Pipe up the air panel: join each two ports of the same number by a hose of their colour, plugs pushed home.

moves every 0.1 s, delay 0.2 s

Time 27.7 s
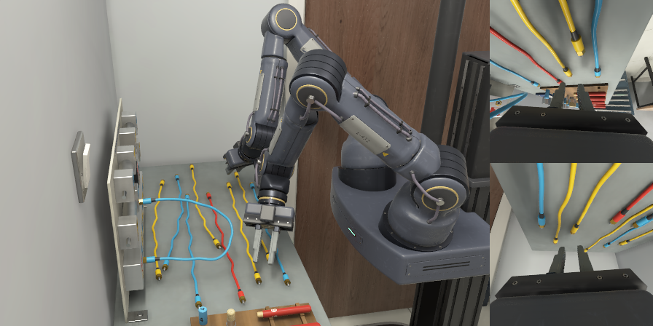C525 R490667596465571561413500450024e525559599 L510670483486571431598500479023e536564482

hold
hold
hold
hold
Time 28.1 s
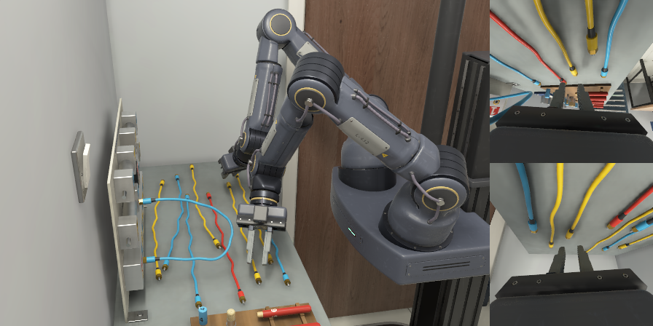C525 R488670596465571561413501450024e522561598 L507670483488571430599500483023e535565482

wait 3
R501510499 L502510499500501499500
R501520499 L502521498
R500522500 L501523498500501500500
R501518500 L500518500
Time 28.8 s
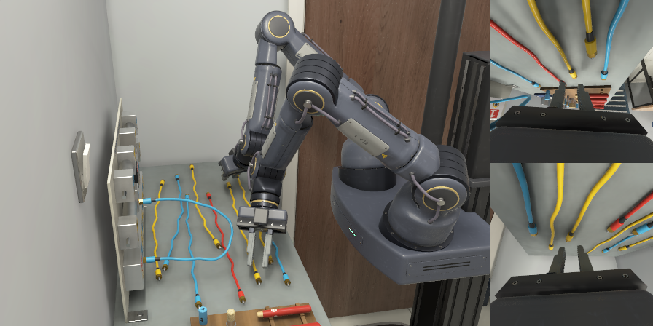C525 R488673596465571561413501450024e521562598 L508673482488571430598500482023e534566482

R502510500 L501510501
L501503500
hold
R501501500500500500477 L501501500500500500477
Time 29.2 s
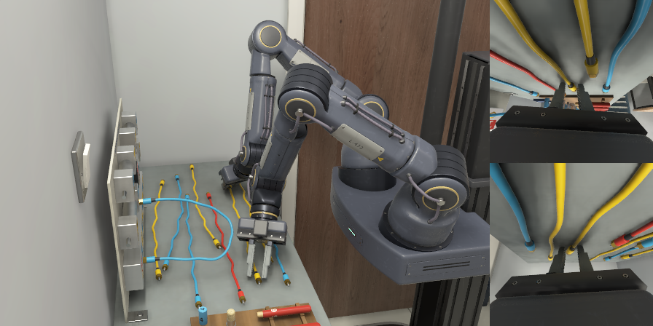C525 R488679596465571562413500450024e516568596 L507679482487570430598500481023e531571485

hold
hold
hold
hold
hold
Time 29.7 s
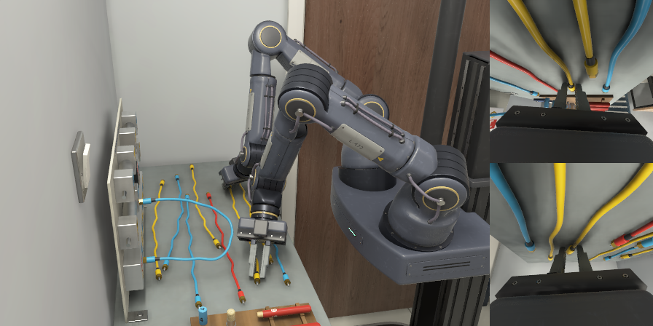C525 R488679596465570562413500450012e516568595 L507679482487570430598500481012e531571485

hold
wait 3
R503490501 L503491499
R507479501 L507479500
R513469502 L513469501
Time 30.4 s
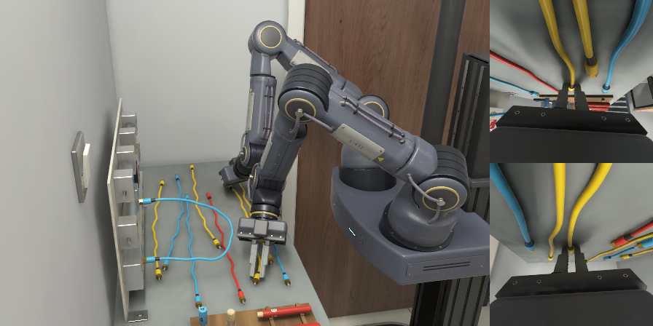C525 R488679596465570562413500450012e516568595 L508679482487570430598500481012e531571485

R518467503500500500500 L517467502501501500500
R516470500500499500500 L513469502504507501500e524473483
R513473497500498500500 L505471500506513502500
R510477494500497500500 L497474497507516502500
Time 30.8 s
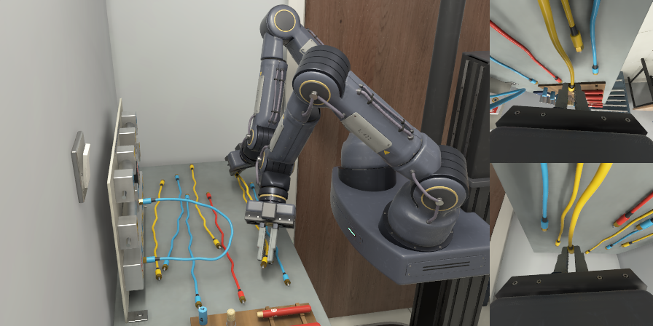C525 R494665597464571561414500449011e528556599 L513665484483572433597501477011e540559480

R508480492500496500500 L492476496508517502500
R505484489501495500500 L488479494508517502500
R502486488500494500500 L485482493508518502500
R500489486500494500500 L482486492508518503500
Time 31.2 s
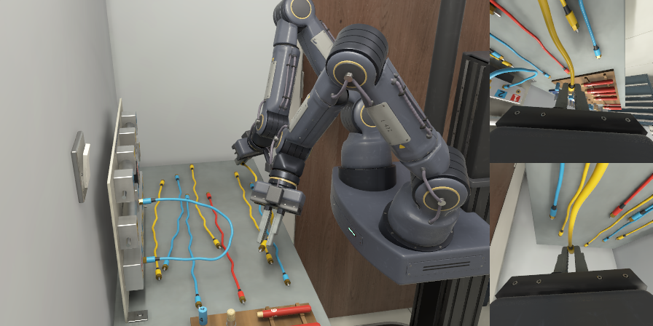C525 R497656593461571559417500445011e535550600 L510654482466578448589508454011e555549469

R499491486500494500500 L481488492508517504500
R497493484500493500500 L480491492508516504500
R496493483500492500500 L480493491508517504500
R496495484500492500500 L481497492508517504500
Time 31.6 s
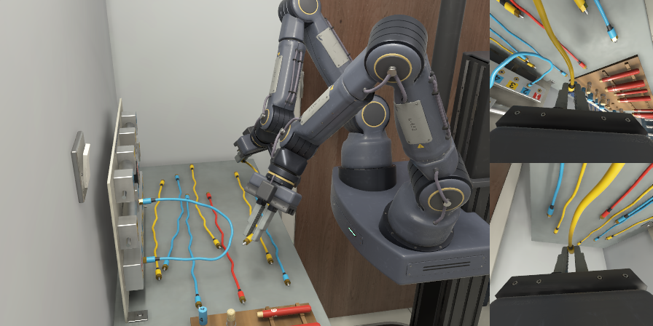C525 R497653588456571555422500438011e538548599 L502650479453581466575517437011e564545460

R495496484500491500500 L482498494508517505500
R494497484500492500500 L484500497507516506500
R494498483500492500500 L485502501507517506500
R494500483500492500500 L487503506508516507500
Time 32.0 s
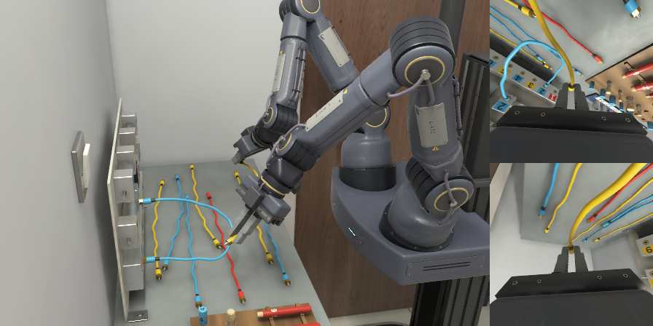C525 R494651581450571549430501429011e538547598 L494649476442580488556530423011e572544453

R494500483500491500500 L489503511508516508500
R494500485500491500500 L491505518508515509500e493527461
R493500485500492500500 L491506522508513510500e490544447
R493500484500492500500 L488508524508508513500e484563440
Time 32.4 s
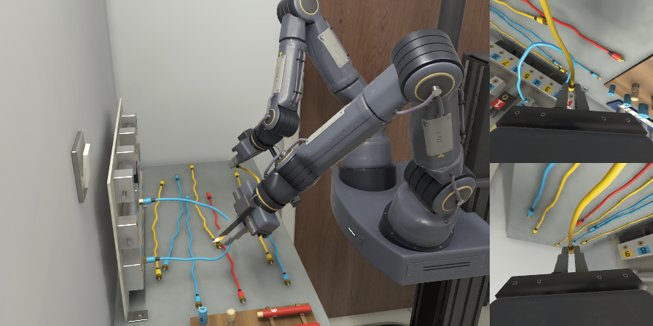C525 R491651573444571543439501420011e537548596 L488650479433574512533543416011e572548445

R494501484499492500500 L482510522508504514500e479576445
R494501486499492500500 L469511515505501509500e474570464
R494501487500493500500e493505499 L458513507e471549488
R494501487500494500500 L454515504500500501500e469528506
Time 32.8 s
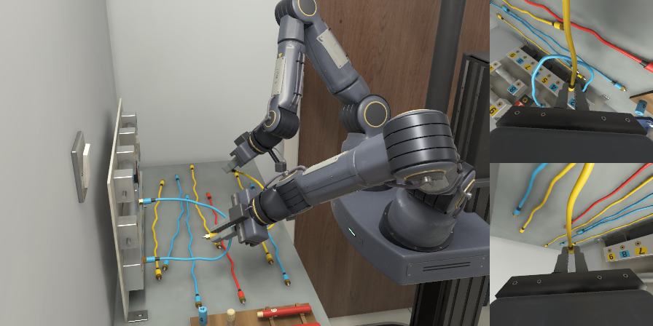C525 R488651566440571536449501414011e535549594 L481655488424559527515557419011e566572423

R495501489500494500500 L455515503
R496501489499494500500 L462512502
R496501490499495500500 L471508502
L484504501
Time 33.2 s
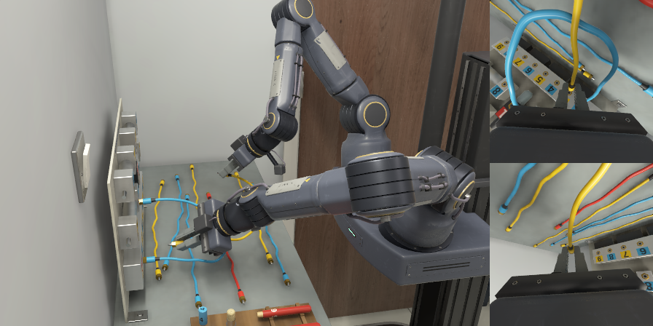C525 R485652561437571530458501409011e533551594 L461661490423558527515557420011e553588422

R500499499500499501500
L501499500
hold
hold
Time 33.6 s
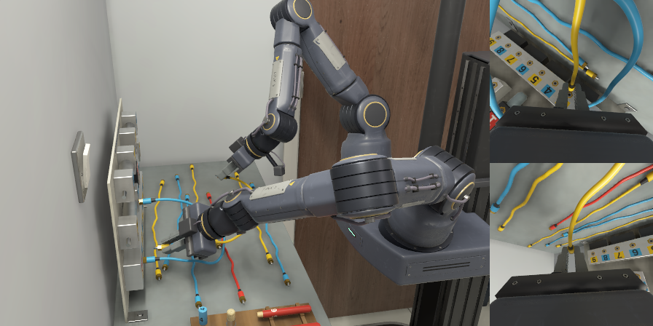C525 R484652559435571527461500408011e532551593 L455663490423558527515557419011e548590425

hold
hold
R500500501
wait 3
L494496499500499499500
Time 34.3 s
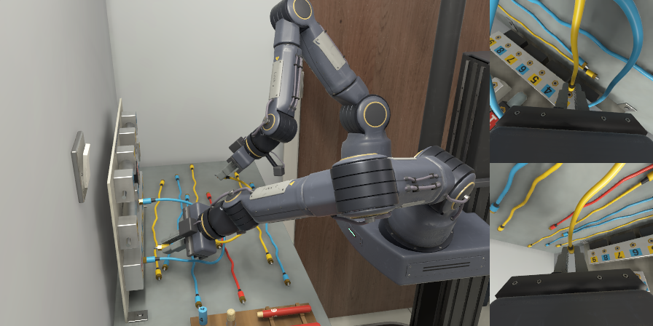C525 R484652559435571527461500408011e532551593 L455663490423558527515557419011e548590425

L488494497500498499500
L488495497
L490498497
L490499498500499501500
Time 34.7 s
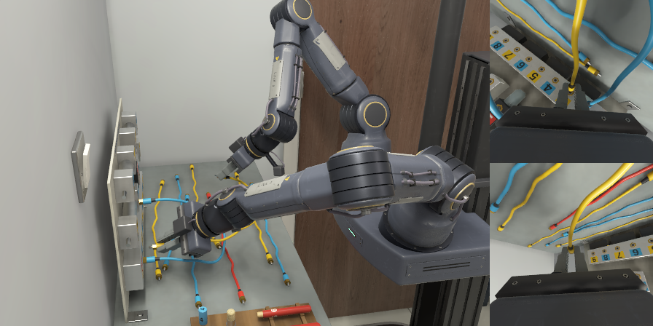C525 R484652559435571527461500408011e532551593 L452662489423559526517557420011e547588427

L489500497e493500507
L486500495499498501500
L483500493498497502500
L483500493
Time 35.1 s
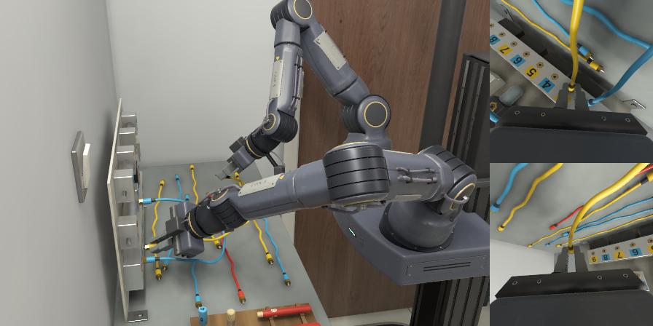C525 R484652559435571527461500408011e532551593 L448662488423559526517557420011e544586430

hold
hold
L485499493
hold
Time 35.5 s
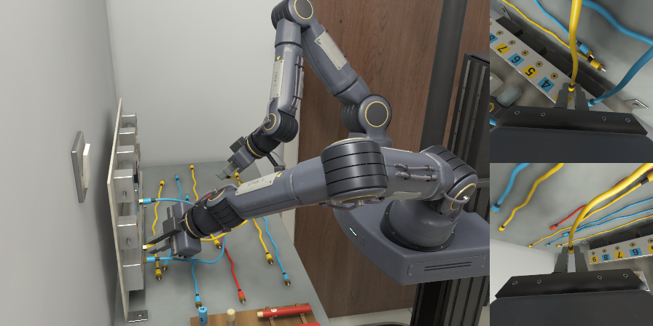C525 R485652559435571527461500408011e532551593 L447662488423559525517557420011e544587431

L492499497499498502500
L500499500500499501512
L502499501
hold
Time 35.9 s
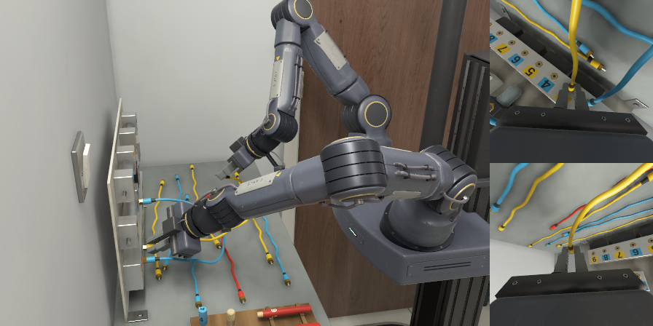C525 R484652559435571527461500408011e532551593 L447662488424559526517557420011e544586431

R502499501500500500500
L501499501500500500500
hold
R501498498 L504499500
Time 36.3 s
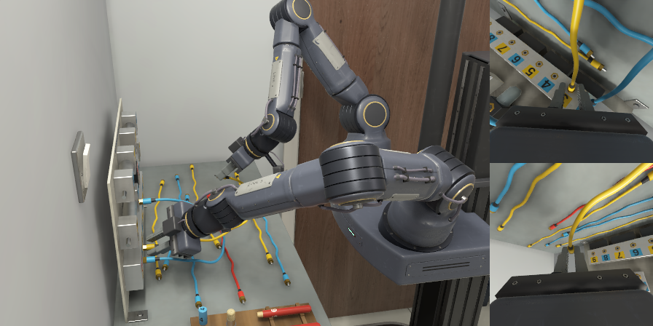C525 R484652559435571527461500408011e532551593 L447662488423559525517557420023e544587430

R499493490500497500500 L517498502
R496486480500494500500 L530497503
R493480471500491500500 L534492501500501501500e519496484
R491476465500490500500 L532488497e521489487
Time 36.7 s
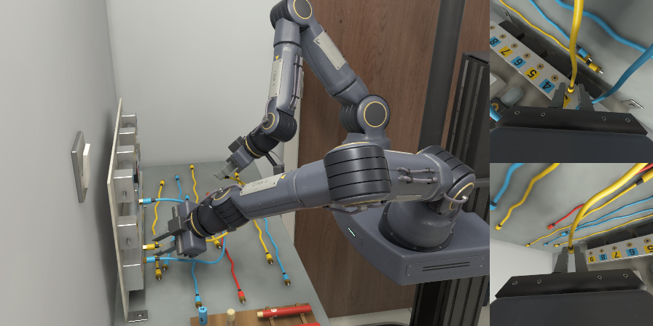C525 R483649554434571525465500406011e533550592 L454661489423559525517557420023e548587427

R489473460500488501500 L538484497500502501500e527485486
R488471456500486501500 L546484498
R487470454500485501500 L549484498
R485470454499485500500 L547484498
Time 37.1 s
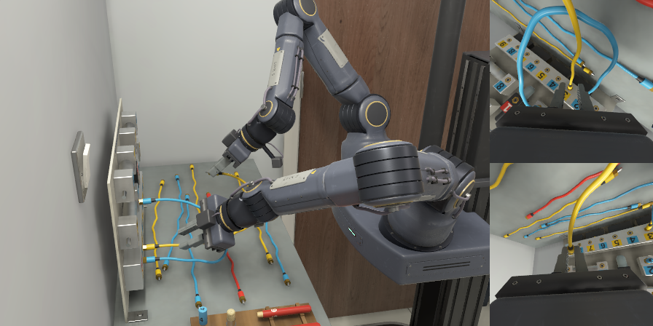C525 R478638538431571513482501402011e535549590 L470655488423558527515557419023e560582420

R484472456499486500500 L542485497497499499500e529471502
R482471455499486501500 L538485497493499497500e526460514
R481473458500488501500 L532485497490498496500e521456524
R478475460500489500500 L528486497488497496500e519455531
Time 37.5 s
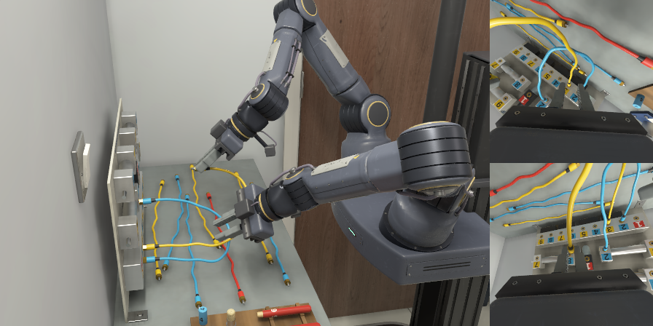C525 R472628520430571500500500400011e534549587 L487650486423559525516555418023e570574419

R477480467500491500500 L523487496487496495500e516458535
R475484473499493501500 L521488496487496494500e514463536
R474490483499496501500 L518489496487496495500e512471531
R474496491 L515490496487496495500e509480525
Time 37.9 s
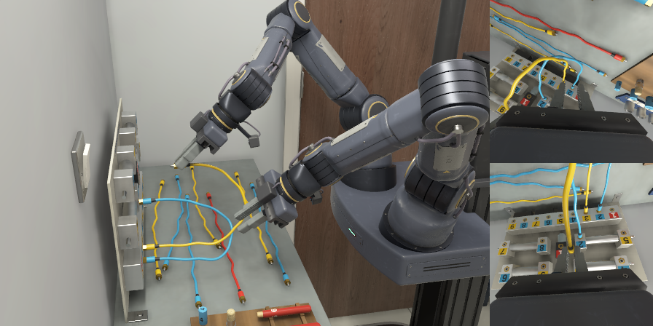C525 R461617502431571489516500401011e528554580 L499643484428569508524536410023e580552435

R483499498 L509494498492497496500
hold
hold
hold
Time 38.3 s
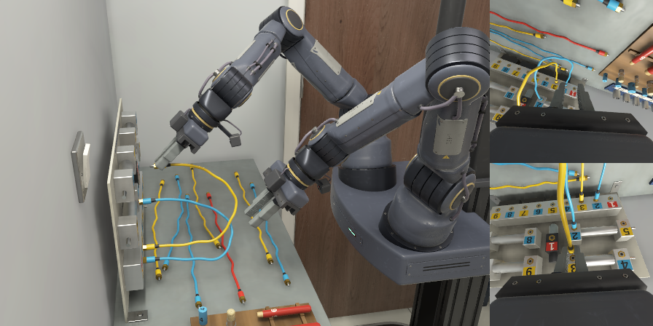C525 R453616500431571487518500402011e525557577 L503641483431573496529523407023e583547441

hold
L501499501
hold
R496498499
R487495497
R483495497
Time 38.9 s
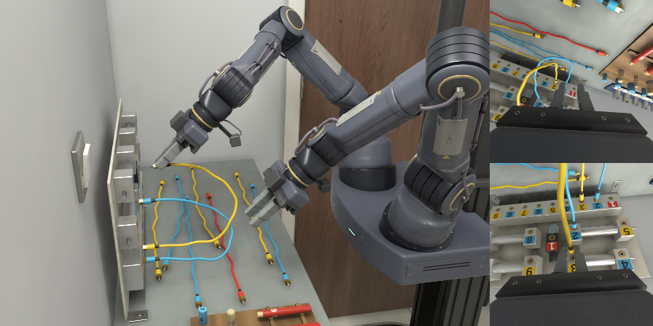C525 R453616500430571487518500402011e525557577 L503641483431573496529523407023e583547441

R486497498
R489499499
R488499500500500501500
R487499501500501502500
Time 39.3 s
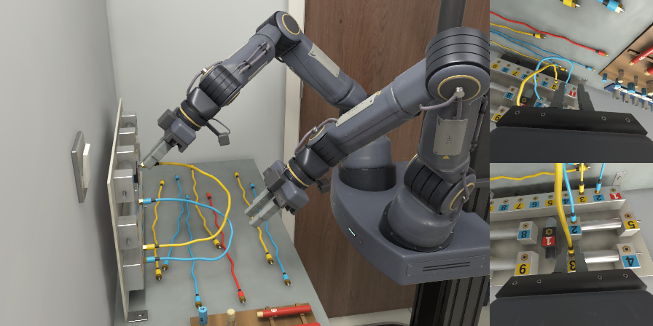C525 R446615498430571487518500402012e522560575 L503641483431573496529523407023e583547441

R483500501500501503500
R481500501
R484500502
hold
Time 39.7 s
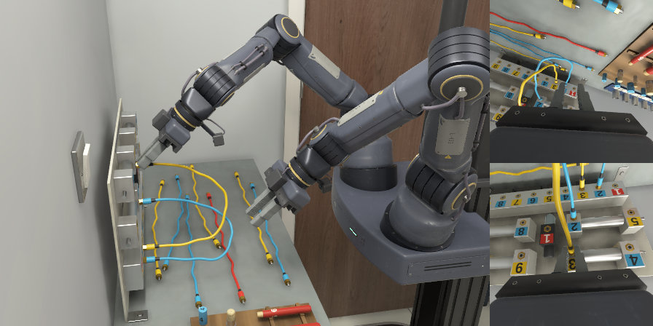C525 R444615498431571488518501402012e521562573 L504641483431572496529523407023e583547441

R486500502499501504500
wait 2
R483500502
hold
R491500501499500502500e497503501
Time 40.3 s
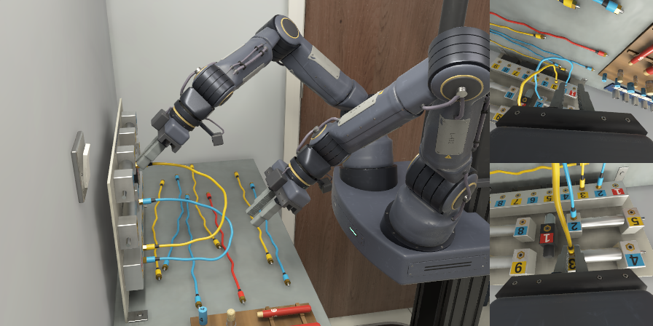C525 R444615498431571488518501402011e521562573 L504641483431572496529523407023e583547441

R500500501500500501512e499500503
R502500501
R502500501500500501500
hold
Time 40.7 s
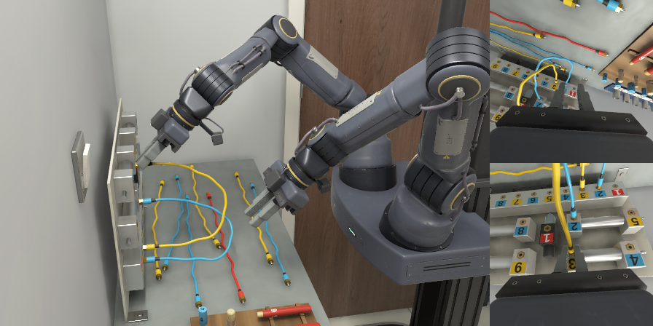C525 R444615498431572488518501402011e520562574 L503641483431573496529523407023e583547441

hold
hold
R504498501
R519497504 L500499502
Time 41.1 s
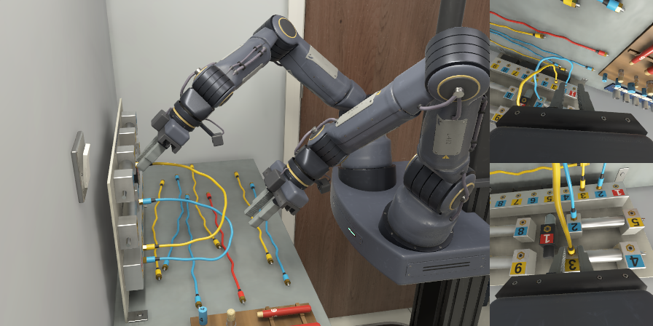C525 R444615498431571488518501402023e521562574 L503641483431573496529523407023e583547441

R535496508 L500498503499499499500
R539494508 L500498504498498498500
R534495509 L499498505498497498500
R525500518499504500500 L499498505499496498500
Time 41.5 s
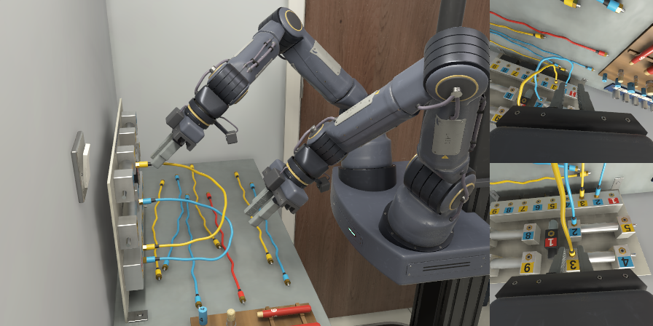C525 R456614500430571488518501402023e526556578 L503640484432573494531522407023e582547442

R519506530499508500500 L499498506499496498500
R514511542499511500500e511491520 L499498507498496498500
R510515548500513500500e510493520 L499498507498495498500
R506517552500515500500e509494517 L499499507498494498500
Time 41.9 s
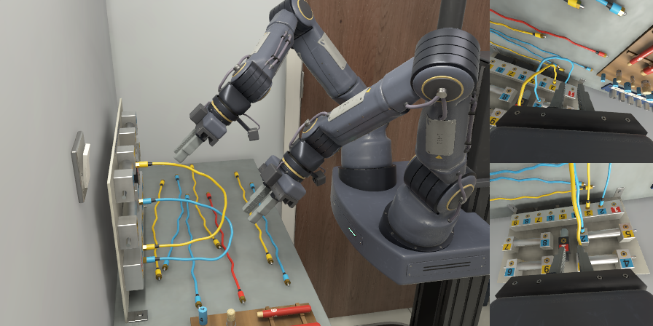C525 R464615509429570492510500401023e531551583 L502640486435575490536519409023e578547443

R503519554500517500500e507496514 L499499507497494498500
R501520554500518500500e504498512 L499500507497494498500
R500521555500519500500 L500500508498493498500
R498521553500519501500 L500500507497493499500
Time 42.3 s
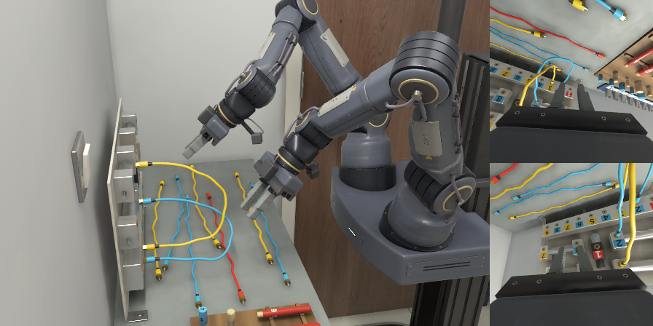C525 R465625535430570511484499401023e536548592 L501640489439577481546514412023e569549445

R497522554500520501500 L500501507497492499500
R496523553501519500500 L500502507497492499500
R495522551501518500500 L500502507497492499500
R495523551500519500500 L500502507497492500500
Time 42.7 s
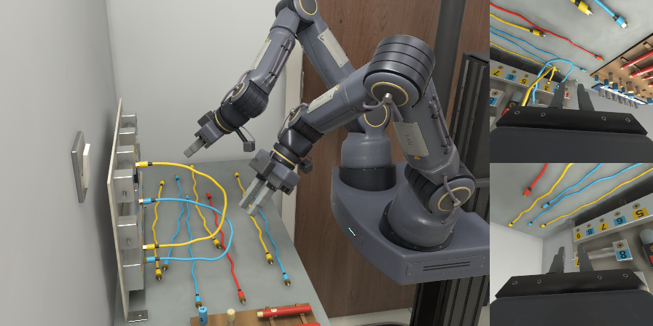C525 R464633555434569528459499409023e536549595 L501640492443577472555510417023e563551449

R494523550500519500500 L500502506497493500500
R493524550501519500500e485515508 L500503506497493501500
R492524549500518499500 L500504505497493501500
R491526549500518499500 L500504505497492501500
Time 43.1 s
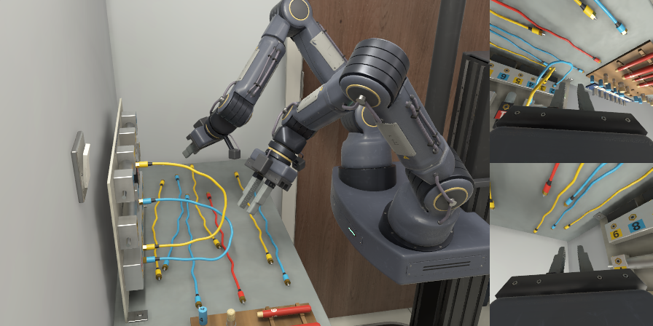C525 R461643577445570546436499423023e532552597 L501642494447576462564506423023e555553454

R490526547500518500500 L500503505497493501500
R489527544500516500500 L500504504496493501500
R487526539500514500500 L501504504496493501500
R486525533500512500500 L500504503497494501500
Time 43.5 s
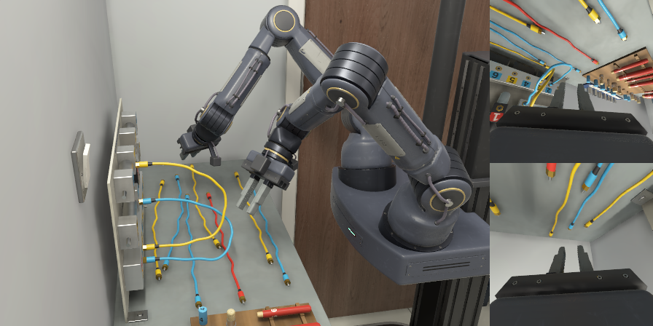C525 R456656600461570560416500445023e523561601 L500644497451573452573503431023e546557463

R485523524499508500500 L500504503497494501500
R484519511499504500500 L500504502497495501500
R485515501 L500503502498496501500
R490508497 L501501500499497501500
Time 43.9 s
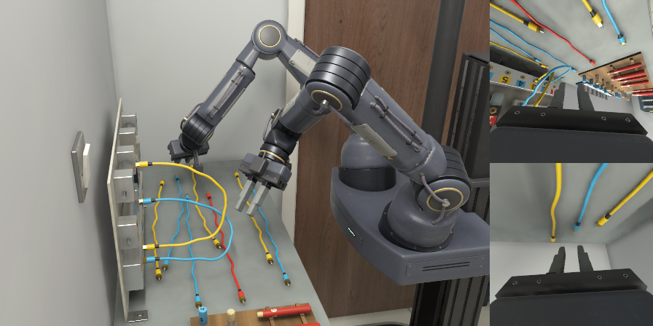C525 R449667611470571564410500457023e516571602 L500646498455570444578501438023e542560469

R497502498
R501499499
hold
hold
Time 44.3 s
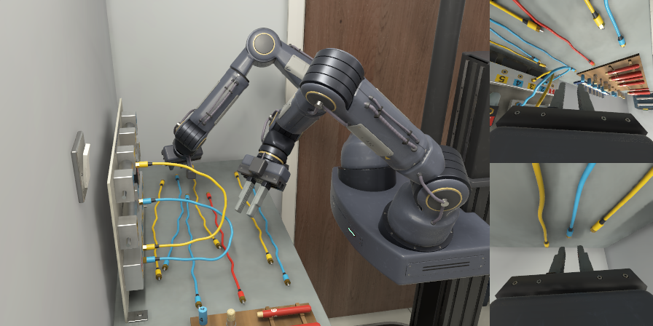C525 R446669610470571564410500457023e514574601 L500646498456569442580501440023e541561470

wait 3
R501498499
R501498498
hold
hold
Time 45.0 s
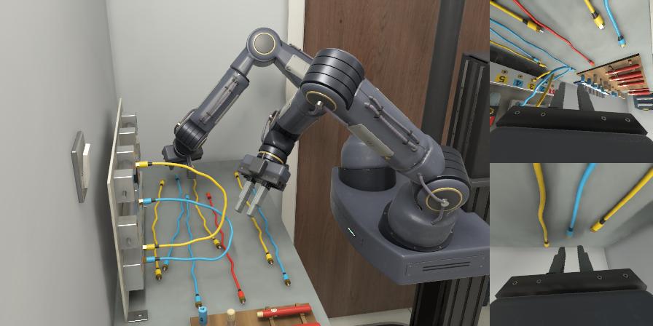C525 R446669610470571564410500457023e514574601 L500646498456569442580501440023e541561470

hold
R501511500501498500500e495509502
R501522499501497500500
R501524499500497500500
R500518499
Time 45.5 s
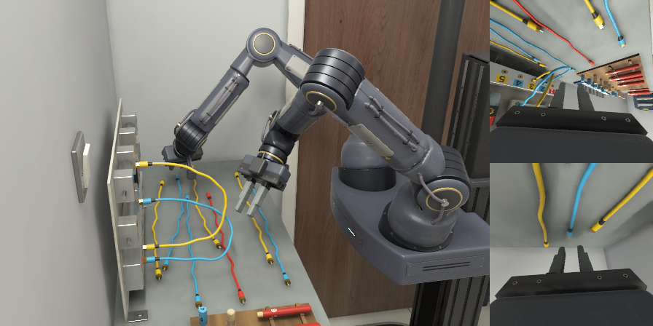C525 R446671610469571564410500456023e513575601 L500646498456569442580501440023e541561470

R501510500
hold
hold
R501501500500500500477
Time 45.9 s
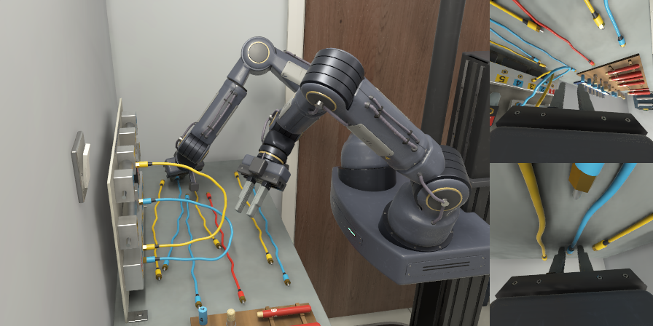C525 R446679609467570563411500454023e510580600 L500646498456569442580501440023e540561470

hold
hold
hold
hold
hold
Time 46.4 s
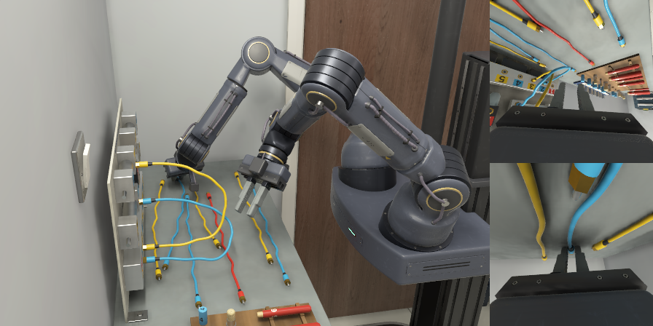C525 R446679609467570563411500454011e510580600 L500646498456569442580501440023e540561470

hold
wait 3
R501494504500501500500 L498511511
R501488509500503500500 L495522521501499499500e478522519
R500489521500507500500 L489527525
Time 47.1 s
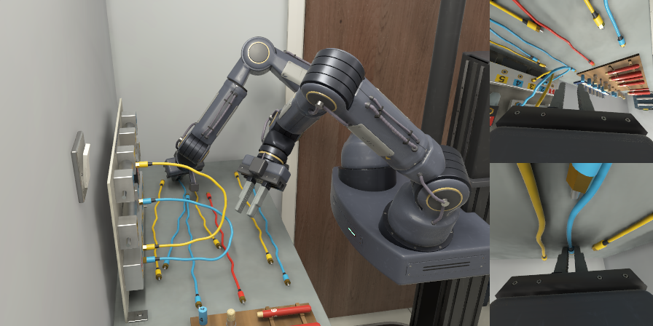C525 R446679609467570563411500454011e510580600 L500647499456569442580501440023e540561470

R500493530500510500500 L481527523501499499500
R501488529500509500500 L473527520501498499500
R501479523500508500500 L465525517
R501478515500505500500 L459521511500498500500
